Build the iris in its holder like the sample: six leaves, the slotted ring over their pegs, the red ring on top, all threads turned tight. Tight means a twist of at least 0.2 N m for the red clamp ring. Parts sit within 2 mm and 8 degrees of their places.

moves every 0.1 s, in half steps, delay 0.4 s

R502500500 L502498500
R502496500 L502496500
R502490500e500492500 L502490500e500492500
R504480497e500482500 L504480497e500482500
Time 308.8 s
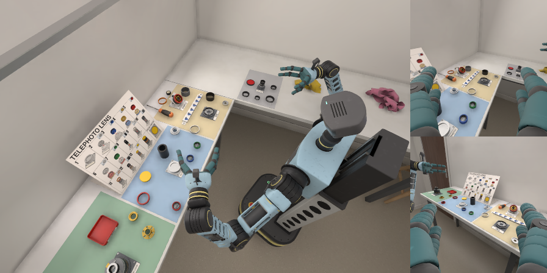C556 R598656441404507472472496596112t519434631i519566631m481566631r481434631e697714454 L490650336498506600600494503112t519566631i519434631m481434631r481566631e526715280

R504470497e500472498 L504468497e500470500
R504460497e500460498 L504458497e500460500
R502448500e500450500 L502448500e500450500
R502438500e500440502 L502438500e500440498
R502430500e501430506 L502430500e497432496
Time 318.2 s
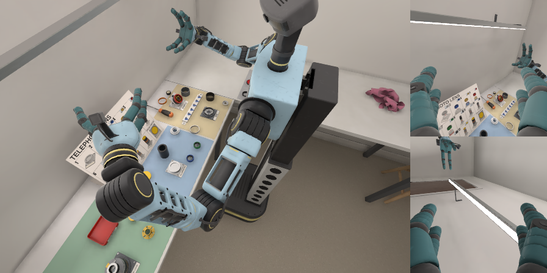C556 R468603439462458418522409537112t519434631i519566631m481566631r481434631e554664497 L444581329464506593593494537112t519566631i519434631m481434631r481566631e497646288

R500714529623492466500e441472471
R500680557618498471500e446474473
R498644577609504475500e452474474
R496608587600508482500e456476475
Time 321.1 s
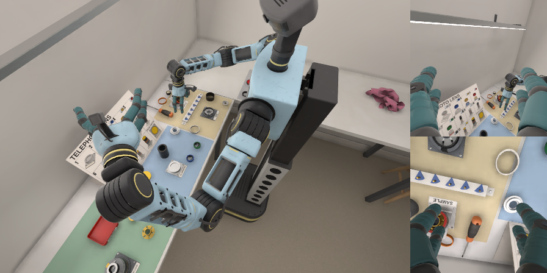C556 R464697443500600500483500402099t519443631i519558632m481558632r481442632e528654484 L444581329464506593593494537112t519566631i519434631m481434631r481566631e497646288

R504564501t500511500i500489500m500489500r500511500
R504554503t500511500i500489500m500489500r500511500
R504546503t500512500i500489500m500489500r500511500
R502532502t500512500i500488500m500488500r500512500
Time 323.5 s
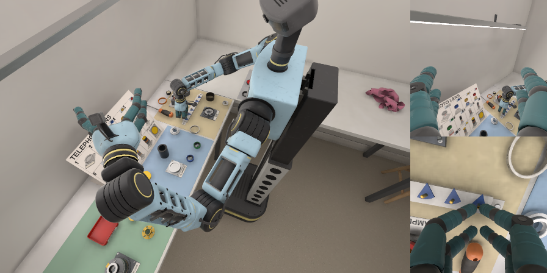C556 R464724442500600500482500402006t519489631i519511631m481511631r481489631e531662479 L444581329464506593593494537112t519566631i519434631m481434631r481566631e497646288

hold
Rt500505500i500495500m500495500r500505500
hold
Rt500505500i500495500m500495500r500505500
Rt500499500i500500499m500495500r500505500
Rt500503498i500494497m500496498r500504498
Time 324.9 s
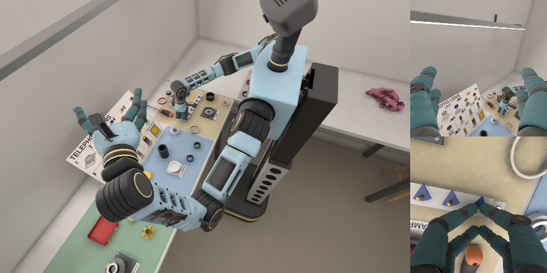C556 R464725443500600500482500402001t519492631i519509631m481507631r481494631e531662479 L444581329464506593593494537112t519566631i519434631m481434631r481566631e497646288

R575478540500530500500
R595488552500538498500
R609494557500542498500
R610498559498542498500
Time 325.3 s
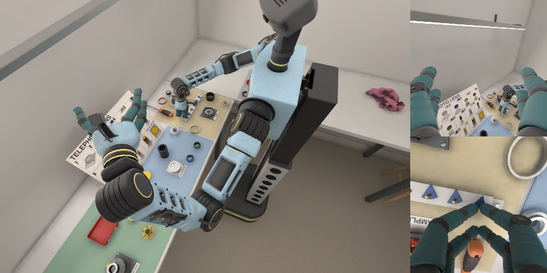C556 R465721443499600500481500402001t519492631i519509631m481506631r481493631e532661481 L444581329464506593593494537112t519566631i519434631m481434631r481566631e497646288

R605502556498540498500
R588508547500534498500
R563514533500524498500
R539520520500516498500
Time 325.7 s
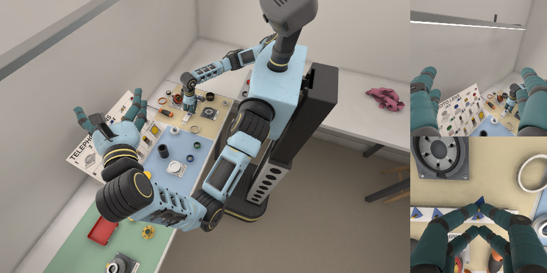C556 R481718452499600500460500408001t519492631i519509631m481506631r481493631e548664494 L444581329464506593593494536112t519566631i519434631m481434631r481566631e497646288

R518520510
hold
R504508501
hold
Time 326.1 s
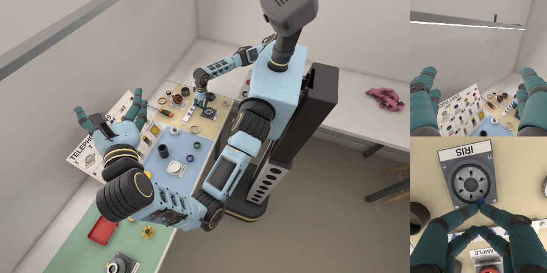C556 R493719458500600500445500417001t519492631i519509631m481506631r481493631e558663500 L444581329464506593593494536112t519566631i519434631m481434631r481566631e497646288

hold
hold
R504500501
R504502503
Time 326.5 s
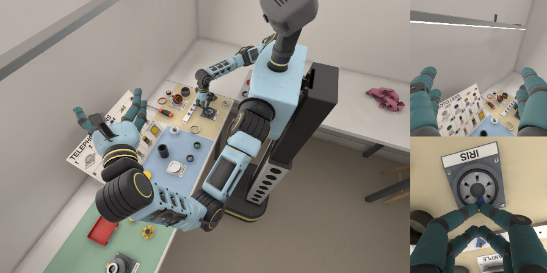C556 R495721459500600500442500419001t519492631i519509631m481506631r481493631e560664500 L444581329464506593593494537112t519566631i519434631m481434631r481566631e497646288

R505502503500498502500
R505502503
R506504501
R504508501
R502510500
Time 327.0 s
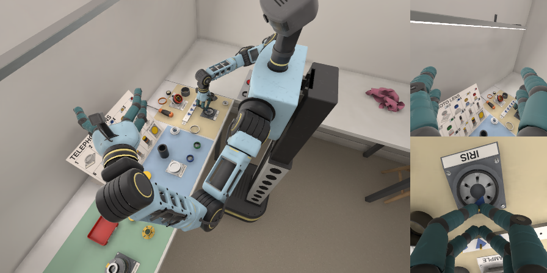C556 R495722460500600500442500418001t519492631i519509631m481506631r481493631e560664500 L444581329464506593593494537112t519566631i519434631m481434631r481566631e497646288

R500510500
R500510500
R502510500
hold
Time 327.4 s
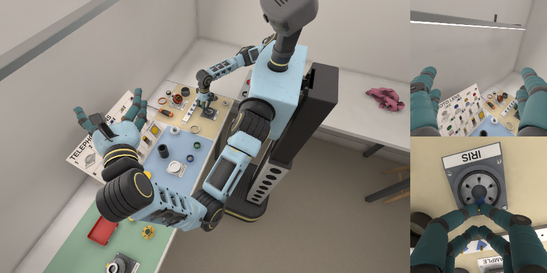C556 R496723460500600500443500418001t519492631i519509631m481506631r481493631e561664500 L444581329464506593593494537112t519566631i519434631m481434631r481566631e497646288

hold
hold
hold
Rt500502499i500497499m500498499r500502499
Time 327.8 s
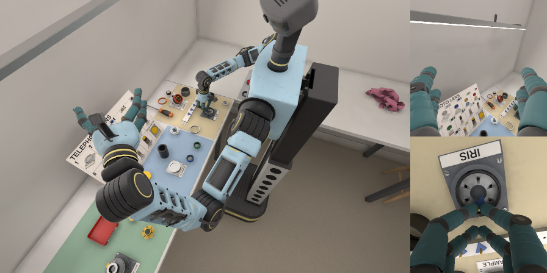C556 R496724460500600500443500418001t519492631i519509631m481506631r481493631e561664500 L444581329464506593593494537112t519566631i519434631m481434631r481566631e497646288

Rt500501500i500501500m500499500r500499500
R502500502t500498500i500502500m500502500r500498500
Rt500496500i500504500m500504500r500496500
Rt500494500i500506500m500507500r500494500
Rt500493500i500506500
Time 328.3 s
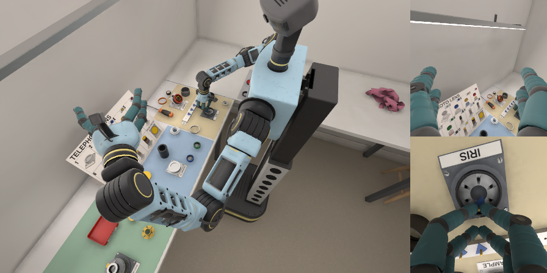C556 R496725460500600500443500418002t519492631i519509631m481507631r481493631e561664500 L444581329464506593593494537112t519566631i519434631m481434631r481566631e497646288

Rt500493500i500507500r500496500
Rt500493501i500507501m500502500
Rt500493501i500507501
Rt500493502i500508502
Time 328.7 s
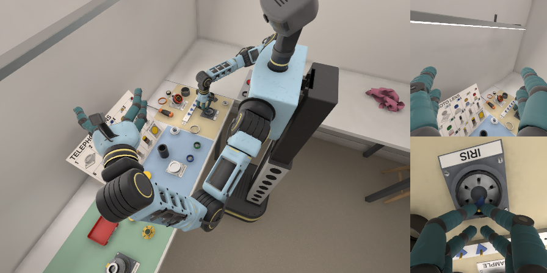C556 R496725460500600500443500418006t519490630i519511631m481511631r481488631e561664500 L444581329464506593593494537112t519566631i519434631m481434631r481566631e497646288

R501496504
R501492504t499497501i500502501m500498499r500503499
R499484504t499499500i500499500m500495498r500505498
R498476502t500501500
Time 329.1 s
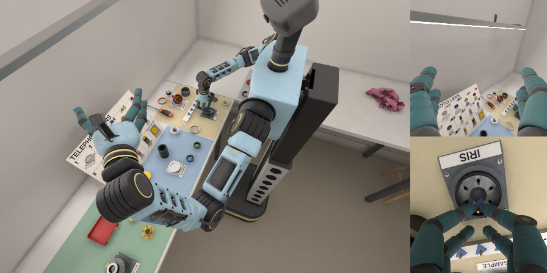C556 R496725459500600500443499418009t519487629i519512629m481514631r481486631e561664500 L444581329464506593593494537112t519566631i519434631m481434631r481566631e497646288

R487470495500492500500t500501500m500497499r500503499
R469472490500480500500
R446478483500466500500t500501500i500499500
R425488476500452500500t500499501i500503501m500505502r500495502
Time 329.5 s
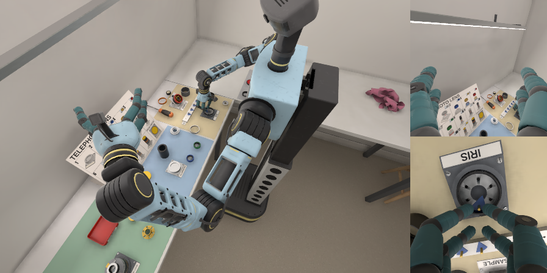C556 R495723460500600500443500418010t519486630i519512630m481511629r481489630e561664500 L444581329464506593593494537112t519566631i519434631m481434631r481566631e497646288

R410494471500442500500
R402496470500438500500
R406500470502440502500
R419504475502448502500
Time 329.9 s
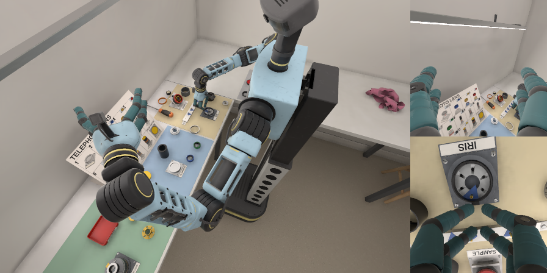C556 R488719457500600500456500410009t519487630i519512630m481510629r481490630e553663498 L444581329464506593593494537112t519566631i519434631m481434631r481566631e497646288

R442508482500462502500i500500501
R467508489500476502500
R485508495
hold
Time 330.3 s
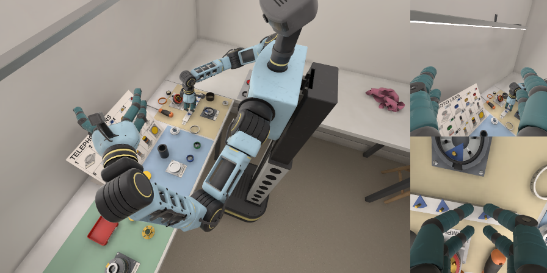C556 R474719453501600500485500401013t519486631i519514630m481514631r481486631e542662492 L444581329464506593593494537112t519566631i519434631m481434631r481566631e497646288

hold
hold
R502504500i500499500r500501500
R502510500t500503499i500494498m500495498r500505498
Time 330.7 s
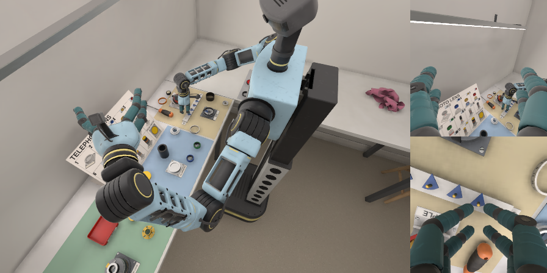C556 R468721451500600500499500400013t519486631i519514631m481514631r481486631e535660487 L444581329464506593593494537112t519566631i519434631m481434631r481566631e497646288

R502518500t500502500i500498500m500498500r500502500
R502522500t500502499i500495498m500496498r500504498
R502522502t500499501i500501501m500502501r500499501
R502516502t500502500i500496499m500497499r500503499
R502510500
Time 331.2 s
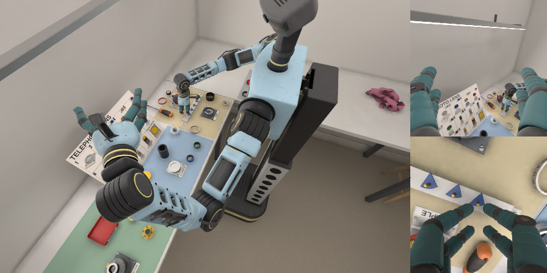C556 R467721451500600500499500400011t519486631i519513631m481514631r481487631e535661487 L444581329464506593593494537112t519566631i519434631m481434631r481566631e497646288

Rt500499500i500501500m500502500r500499500
Rt500499500i500503501m500502501r500498501
Ri500504501
Rt500500501i500502501
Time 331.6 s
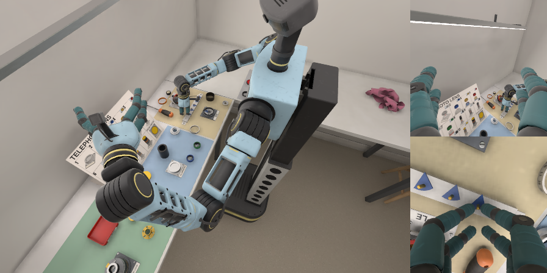C556 R467725451500600500499500400005t519488631i519510630m481511630r481489630e535662486 L444581329464506593593494537112t519566631i519434631m481434631r481566631e497646288

Ri500501500
Rt500504500i500495500m500496500r500504500
Rt500505500
Rt500505500i500495500m500496500r500504500
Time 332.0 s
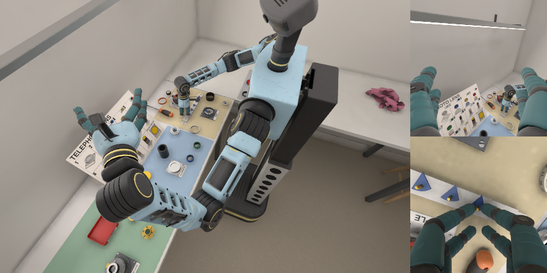C556 R467725451500600500499500400008t519488631i519512631m481512631r481488631e535662485 L444581329464506593593494537112t519566631i519434631m481434631r481566631e497646288

Rt500499500i500499500m500496500r500504500
Ri500500499m500496500r500504500
Rt500502499i500497499m500499500r500501500
Rt500506498i500493497m500496498r500504498
R504500503i500493498
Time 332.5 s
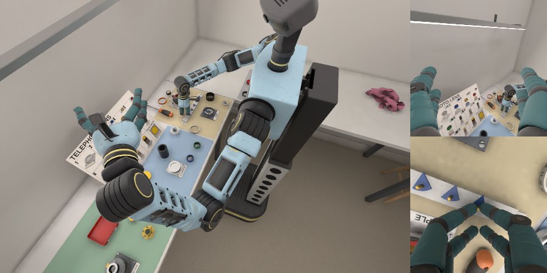C556 R467725451500600500499500400003t519491632i519510632m481509631r481492631e535661486 L444581329464506593593494537112t519566631i519434631m481434631r481566631e497646288

Rt500505499
R502496500
R502488500
R504474501500498500500
R514464501500494500500
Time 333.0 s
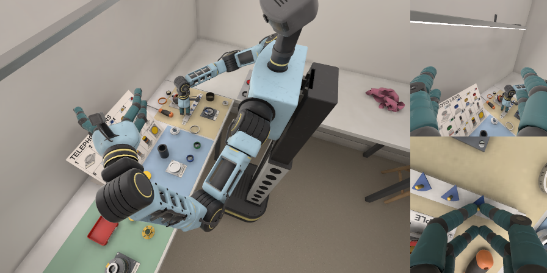C556 R467725451500600500499500400001t519491631i519509631m481507631r481494631e535662486 L444581329464506593593494537112t519566631i519434631m481434631r481566631e497646288

R533460501500486500500
R561468500500474500500
R592478499500458500500
R613490497500450500500
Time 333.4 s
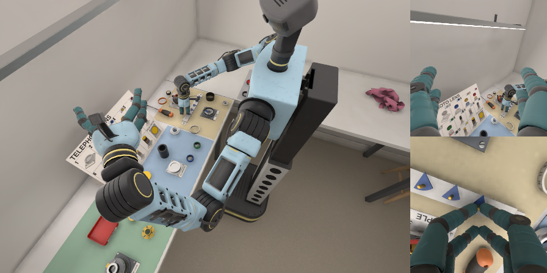C556 R467724451500600500499500400001t519492631i519509632m481507630r481494631e535661486 L444581329464506593593494537112t519566631i519434631m481434631r481566631e497646288

R619498496500446500500
R605506497500452498500
R576514497498464498500
R547520499498478498500
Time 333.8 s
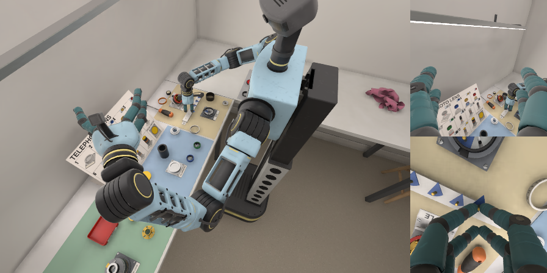C556 R477718451499600500516500401001t519492631i519509632m481507630r481494631e543660494 L444581329464506593593494536112t519566631i519434631m481434631r481566631e497646288

R522520501
R510516500
hold
hold
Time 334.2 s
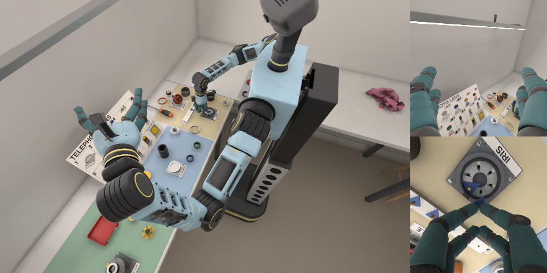C556 R492719450499600500538501408001t519492631i519509632m481507630r481494631e551660500 L444581329464506593593494536112t519566631i519434631m481434631r481566631e497646288

hold
hold
R502500502500494500500
R502500502500490500500
